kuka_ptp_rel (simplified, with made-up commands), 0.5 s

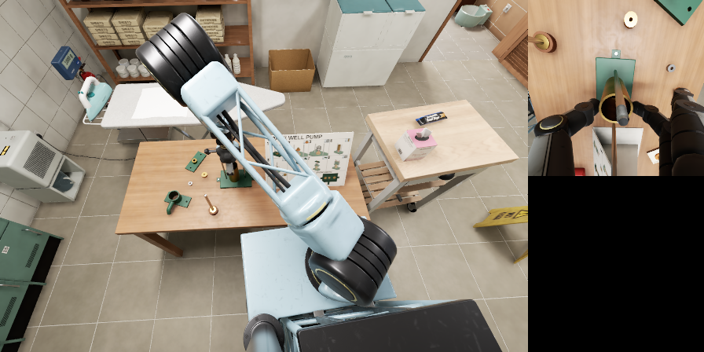R joints -42 56 -20 109 46 21 -7, 614 265 941, 3 -1 -100, 100 -9 3, 49, tips 0 -38 175, 30 103 173, 0 35 178, -30 98 175. Torso joints 746. Base. Camera 6 194 1879, 49 -7 -87, -15 -99 0

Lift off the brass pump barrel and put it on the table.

PTP_REL {A1 -3.67, A2 -6.22, A3 -5.00, A4 2.01, A5 -3.72, A6 5.41, A7 3.42}
GRIP(34.6)
